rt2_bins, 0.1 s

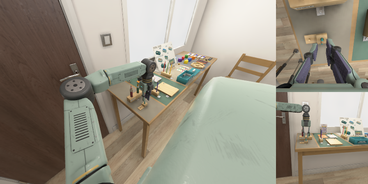R 509 -477 82, 0 1 -100, -19 -98 -1, 22. Base. Camera 213 -64 552, 52 -58 -63, -75 -67 0

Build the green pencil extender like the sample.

0 128 128 122 128 128 128 209 128 128 128
